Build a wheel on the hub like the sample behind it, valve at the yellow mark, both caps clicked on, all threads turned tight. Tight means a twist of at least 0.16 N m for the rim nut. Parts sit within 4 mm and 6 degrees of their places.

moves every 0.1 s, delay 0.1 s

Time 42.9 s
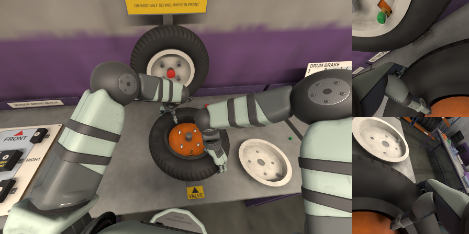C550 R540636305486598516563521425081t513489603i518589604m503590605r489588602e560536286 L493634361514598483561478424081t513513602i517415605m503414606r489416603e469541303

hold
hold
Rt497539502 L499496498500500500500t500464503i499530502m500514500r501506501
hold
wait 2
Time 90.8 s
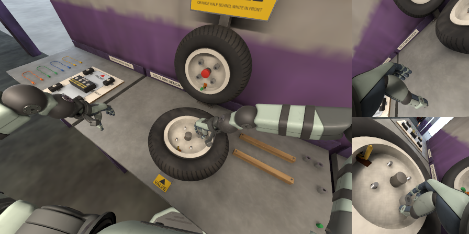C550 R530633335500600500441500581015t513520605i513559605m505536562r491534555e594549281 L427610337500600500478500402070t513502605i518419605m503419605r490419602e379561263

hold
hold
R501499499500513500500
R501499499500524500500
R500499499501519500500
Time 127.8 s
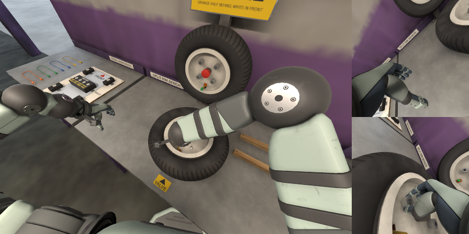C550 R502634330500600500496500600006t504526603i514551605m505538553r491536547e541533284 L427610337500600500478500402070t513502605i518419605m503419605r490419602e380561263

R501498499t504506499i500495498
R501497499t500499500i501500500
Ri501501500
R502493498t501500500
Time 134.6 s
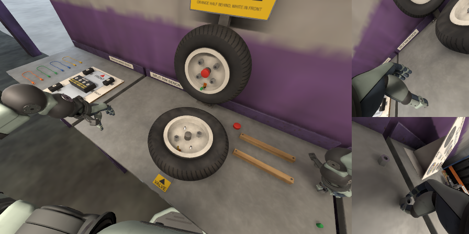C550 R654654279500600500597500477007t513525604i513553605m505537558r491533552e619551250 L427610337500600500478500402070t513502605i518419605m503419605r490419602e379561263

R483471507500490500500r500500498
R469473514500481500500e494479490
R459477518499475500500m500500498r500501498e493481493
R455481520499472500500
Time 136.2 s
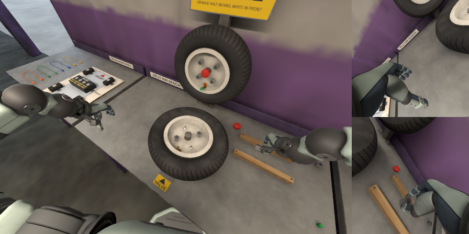C550 R588624311501600500538500593008t513525604i514553605m505538553r491536547e607529247 L427610338500600500478500402070t513502605i518419605m503419605r490419602e379561263

R455486520500472501500e495499510
R455487520500472501500e494501514
R455491521500472500500e491501519
R454495521500472500500
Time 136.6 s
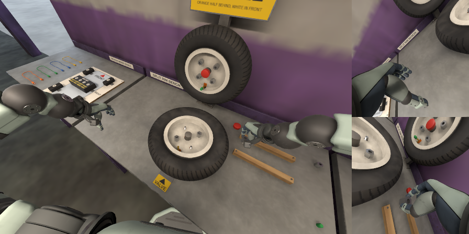C550 R567618322500600500493500600008t514525604i514553605m505537552r491536547e603528253 L427610338500600500478500402070t513502605i518419605m503419605r490419602e379561263

R454498521499472501500
R455499520500472501500
R455500520500472501500
R455500520500472500500
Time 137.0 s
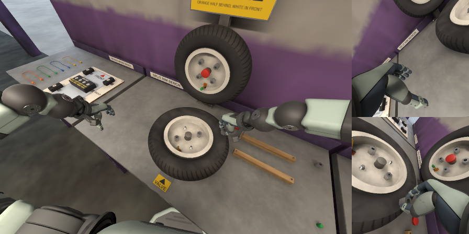C550 R550617330500600500458500591008t514525604i514553605m505537552r491536547e599529261 L427610337500600500478500402070t513502605i518419605m503419605r490419602e379561263

R455500520500472500500
R455500520500472501500
R454499520500472501500
R455499520500472501500
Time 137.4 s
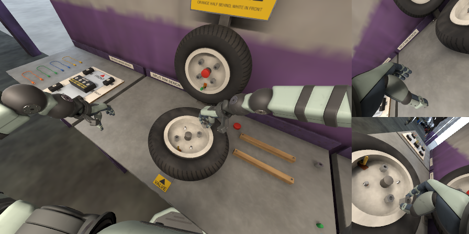C550 R531617339500600500425501566008t514525604i514553605m505538552r491536547e588532274 L427610337500600500478500402070t513502605i518419605m503419605r490419602e379561263

R458501519500474501500
R463503516500477501500
R477510510500485500500
R491515503500493500500
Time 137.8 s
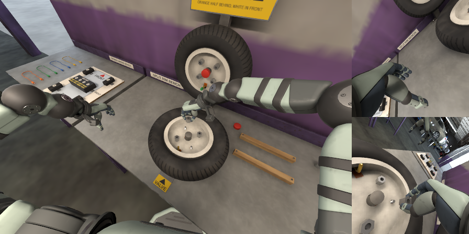C550 R514619347500600499406501534008t514525604i514553605m505538552r491536547e572540286 L427610337500600500478500402070t513502605i518419605m503419605r490419602e380561262

R499512499
hold
hold
hold
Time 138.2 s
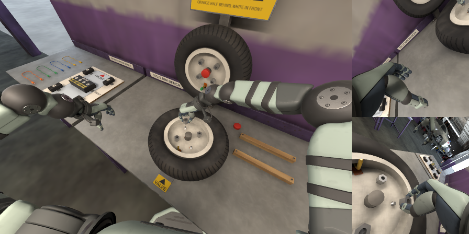C550 R513622347500600499406500533008t514525604i514553605m505538552r491536547e571542288 L427610337500600500478500402070t513502605i518419605m503419605r490419602e379561263

hold
hold
hold
R503499498
hold
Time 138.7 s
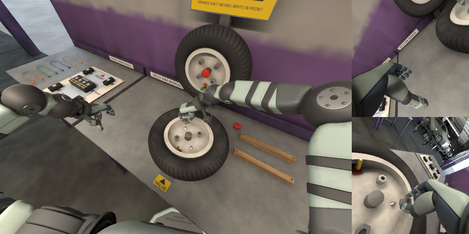C550 R513622347500600499406500533008t514525604i514553605m505538552r491536547e572541288 L427610337500600500478500402070t513502605i518419605m503419605r490419602e379561263

hold
hold
R500508496
R500515493
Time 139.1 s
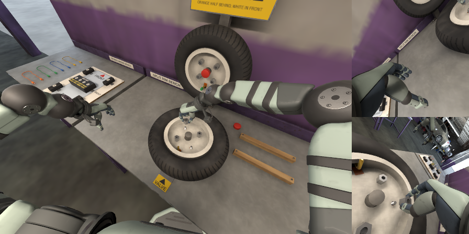C550 R514622347500600499406500533008t514525604i514553605m505538552r491536547e572541288 L427610337500600500478500402070t513502605i518419605m503419605r490419602e379561263

R500517494e503512505
R500513497e502511505
R501511498
R501508499
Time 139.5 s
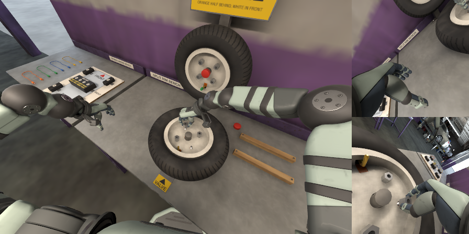C550 R513630345500600499406500533008t514525604i514553605m505538552r491536547e573546290 L427610337500600500478500402070t513502605i518419605m503419605r490419602e379561263

R501504499
R501501499
hold
hold
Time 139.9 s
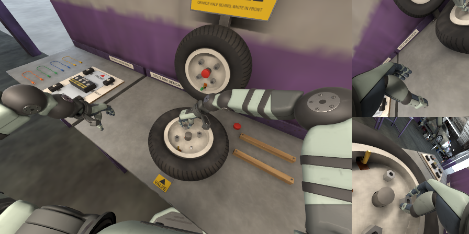C550 R513631346500600500406500533008t514525604i514553605m505538552r491536547e573546290 L427610337500600500478500402070t513502605i518419605m503419605r490419602e379561263

R501501497t502513496i501487496
R501502495t499500500i500499500
R501502493t500499500i500501500
R500502491500500500500
R499500490t501499500i500500499
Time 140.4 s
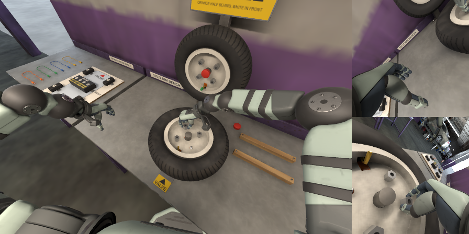C550 R513632344500600500406500533010t513524604i514555606m505538552r491536547e573546290 L427610337500600500478500402070t513502605i518419605m503419605r490419602e379561263

R501499492
R511499499t500496500i500503500m500499503r500499502
R519499508t499496500i499503500m500500505r500499504
R512499520t499497500i499503500m500500506r500499504
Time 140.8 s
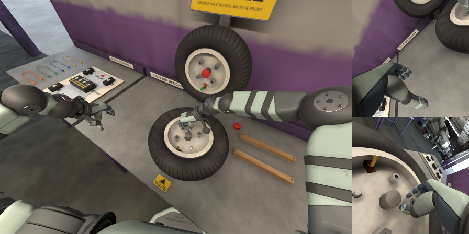C550 R514632342500600500406500533012t514522604i514555605m505537553r491536547e575545289 L427610337500600500478500402070t513502605i518419605m503419605r490419602e379561263

R500499530m500500505r500499504
R487501516i499493499r500499503
R477500492i500496500
R487498472i500499500m500500502r500500502
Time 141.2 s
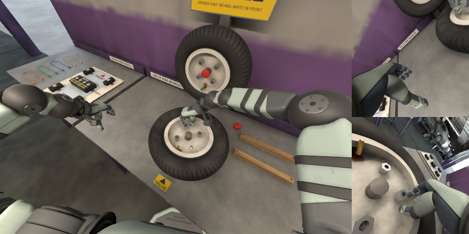C550 R513632349500600499406500533016t513519604i513559605m505537560r491534553e570548291 L427610337500600500478499402070t513502605i518419605m503419605r490419602e379561262

R502498467t501502500i499500500r500500502
R517498482t505506500
R525499507t502503500m500500501
R515500526
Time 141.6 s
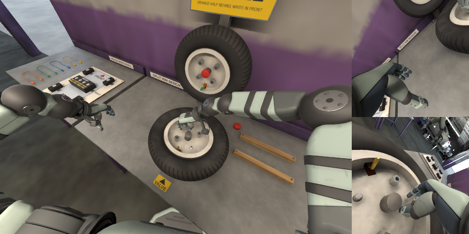C550 R513632341500600500406500533016t512519605i513558605m505537561r491534555e574544289 L427610337500600500478500402070t513502605i518419605m503419605r490419602e379561263

R500501532
R487502516i499492499
R477500491i500497500
R487498472
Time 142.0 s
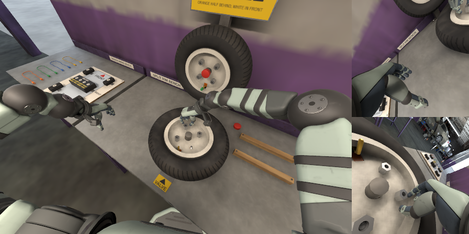C550 R513633349500600499406500533015t513520605i513559605m505537562r491534555e570548290 L427610337500600499478499402070t513502605i518419605m503419605r490419602e379561262

R502497466t501501500e515490491
R517498482t506505500
R525499507
R514501526t501501500r500500501
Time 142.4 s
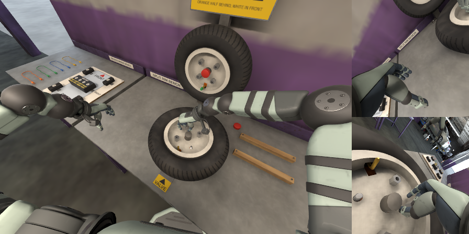C550 R515631342500600500406500533015t513520605i513559606m505537562r491534555e575545289 L427609337500600500478500402070t513502605i518419605m503419605r490419602e380561263

R500501532
R487502516i499493499
R478500490
R487498471
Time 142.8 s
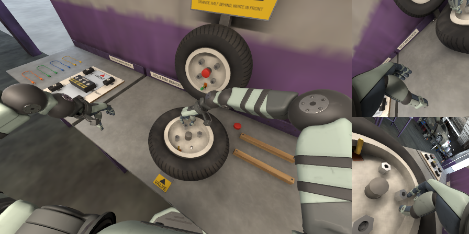C550 R513632349500600499406500533015t513520605i513559605m505537562r491534556e570548290 L427610337500600499478499402070t513502605i518419605m503419605r490419602e379561262

R502497466i500501500
R516498482i500501500
R525499507
R515501526
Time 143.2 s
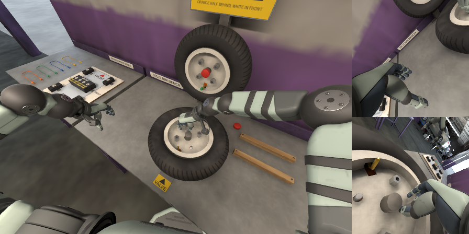C550 R513631341500600500406500533016t512519605i513559605m505537562r491534556e574544289 L427609337500600500478500402070t513502605i518419605m503419605r490419602e379561263

R500501532i499498500
R487502516i499492499
R477500491
R487498472i500499500
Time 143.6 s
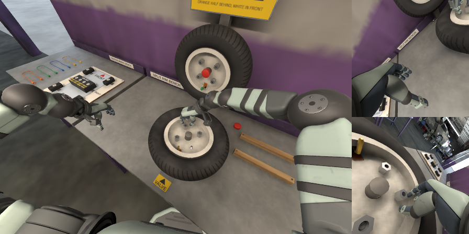C550 R514632350500600499406500533016t513520605i513559606m505537562r491534556e570548291 L427610337500600500478500402070t513502605i518419605m503419605r490419602e379561262

R502497466e515489492
R517498482
R525499507
R515501526
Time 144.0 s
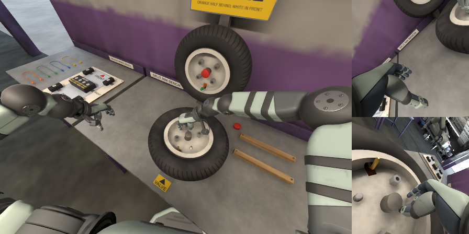C550 R513632341500600500406500533016t512519605i513559606m505537562r491534556e575545289 L427610337500600500478500402070t513502605i518419605m503419605r490419602e379561263

R500501532
R487502516i499492499
R477500490i500497499
R487498472
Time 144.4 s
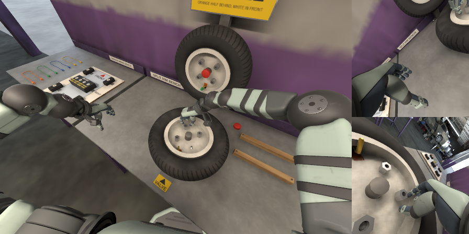C550 R514633350500600499406500533015t513520605i513559606m505537562r491534556e571549291 L427610337500600500478500402070t513502605i518419605m503419605r490419602e380561262

R502497467
R517498482
R525499507
R515501526
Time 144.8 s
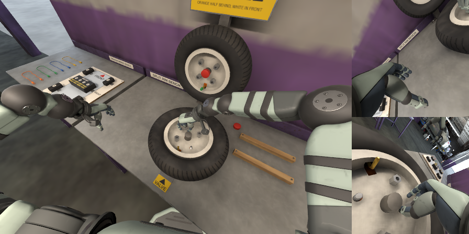C550 R515632342500600500406500533015t513520605i513558605m505537562r491534556e575545290 L427610337500600500478500402070t513502605i518419605m503419605r490419602e379561263

R500501532i499499500
R487501516i499493500
R477500491
R487498472i500499500e504493496
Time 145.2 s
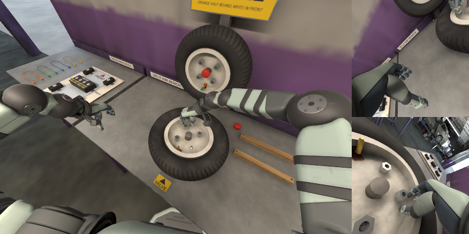C550 R513633349500600499406500533015t513520605i513559606m505537562r491534556e569548291 L427610337500600499478499402070t513502605i518419605m503419605r490419602e379561262

R503498466e515491492
R517498482
R524499507
R514500526
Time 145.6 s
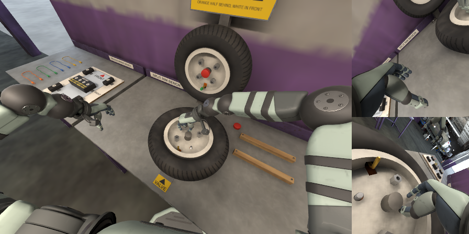C550 R515632342500600500406500533015t513520605i513558605m505537562r491534556e575546290 L427609337500600500478500402070t513502605i518419605m503419605r490419602e379561263

R500501532
R487502517i499493499
R478500491
R488498472i500499500
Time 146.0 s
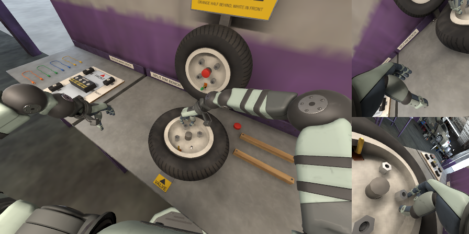C550 R513633349500600499406500533015t513520605i513559605m505537562r491534556e570548291 L427610337500600499478499402070t513502605i518419605m503419605r490419602e379561262

R503498466
R516498482
R524499507
R515500526
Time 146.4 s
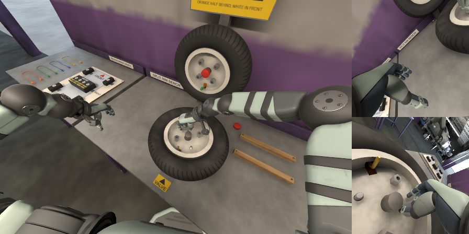C550 R513632341500600500406500533016t512519605i513558605m505537562r491534556e574545289 L427609337500600500478500402070t513502605i518419605m503419605r490419602e379561263

R500501532
R487502517
R477500491i499497499
R487498471e504491496
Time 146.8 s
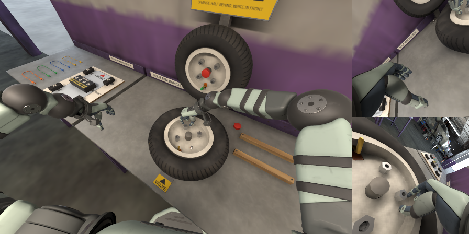C550 R514633350500600499406500533015t513520605i513559606m505537562r491534556e570549291 L427610337500600500478500402070t513502605i518419605m503419605r490419602e380561262

R503497466e516490492
R517498482i500501500
R525499507
R514501526
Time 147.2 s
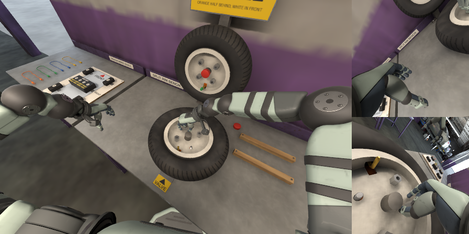C550 R515632342500600500406500533016t513520605i513558605m505537562r491534556e575546290 L427610337500600500478500402070t513502605i518419605m503419605r490419602e379561263

R500501532i499498500
R487502517i499492500
R477500491i500497500
R487498471
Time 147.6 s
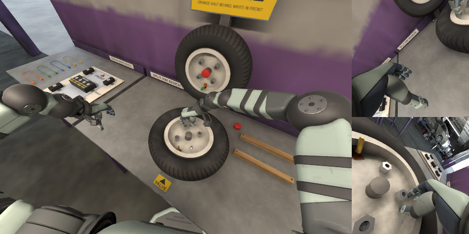C550 R514633350500600499406500533015t513520605i513559606m505537562r491534556e571550291 L427610337500600500478500402070t513502605i518419605m503419605r490419602e380561262

R503497466
R516498482
R525499505
R520501512
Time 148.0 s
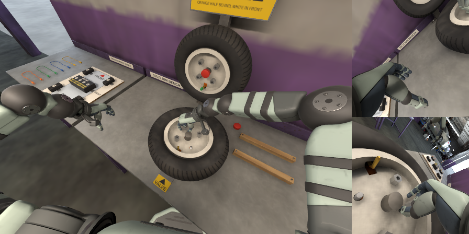C550 R515633342500600500406500533015t513520605i513558605m505537562r491534556e575546290 L427609337500600500478500402070t513502605i518419605m503419605r490419602e379561263

hold
Ri498494499
R507501503i498490499
Ri499488499
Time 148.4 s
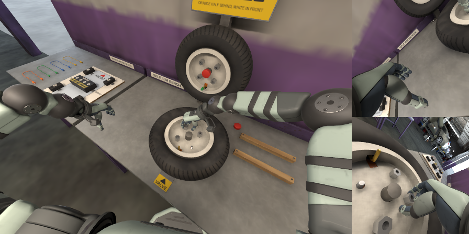C550 R518633344500600500405500532019t513520605i514567606m505537562r491534556e576546289 L427610338500600500478500402070t513502605i518419605m503419605r490419602e380561263

Ri499485498
Ri500483497
Ri500481497
Ri501479496
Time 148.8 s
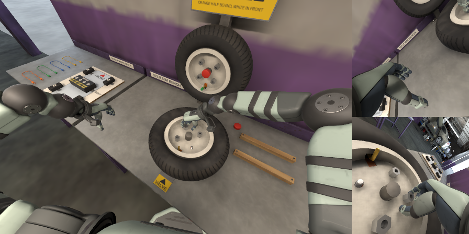C550 R517632344499600500405499532020t513520605i512568606m505537562r491534556e576546289 L427610337500600500478500402070t513502605i518419605m503419605r490419602e380561263

R505501506i502478496
R501501519i503477495
R492501519i503477495
R480500501i502484496m500500501
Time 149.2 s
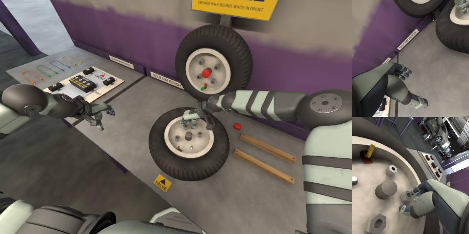C550 R517633349500600500406500533012t513520605i513552603m505537562r491534556e572549291 L427610337500600500478500402070t513502605i518419605m503419605r490419602e380561263

R478499482i499504502
R492498469i498512504e508491494
R508499472i498513503
R523499494t502505499i499508501
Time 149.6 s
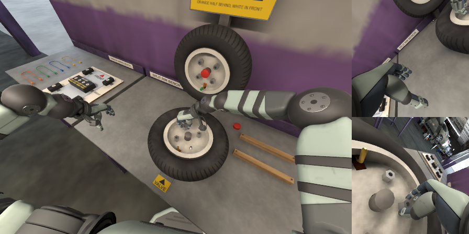C550 R511633342500600500406500533015t512518605i513553605m505537563r491534556e574545289 L427610337500600500478500402070t513502605i518419605m503419605r490419602e379561262

R523500516
R508500529t500500499
R495501528t500499500
R481501505i500493499
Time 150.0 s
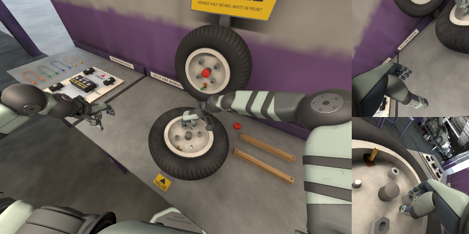C550 R516633349500600500406500533016t513520604i512562605m505537563r491534556e572549292 L427609338500600500478500402070t513502605i518419605m503419605r490419602e380561264

R480499482i500498500
R493497468
R508498471t504503500
R522499493t504506500
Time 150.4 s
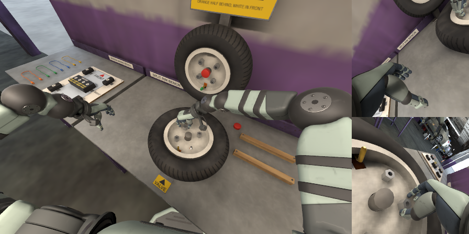C550 R511633343500600500406500533020t509515605i512559605m505537563r491534556e571546290 L427610337500600500478500402070t513502605i518419605m503419605r490419602e379561262

R522500516t501502500
R508501530
R495501528
R481502505i500493499
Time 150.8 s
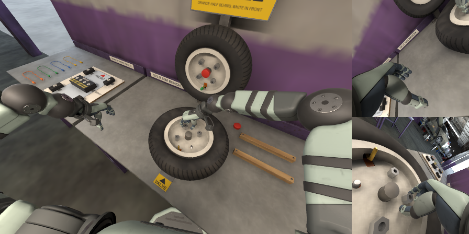C550 R516633350500600500406500533016t513520604i513561606m505537563r491534556e572549292 L427610338500600500478500402070t513502605i518419605m503419605r490419602e380561263

R480499482i500498500
R493497467e509490494
R508498470i500501500
R522498493t505505500
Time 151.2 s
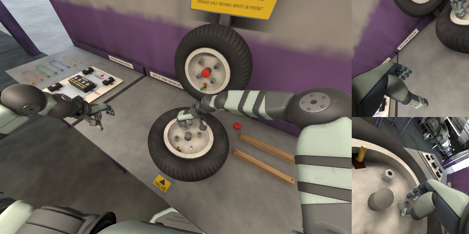C550 R511633344500600500406500533019t508516605i513558605m505537563r491534556e571547290 L427610337500600500478500402070t513502605i518419605m503419605r490419602e379561262

R522500516
R508501530t500501500
R495501528i499495500
R481501505
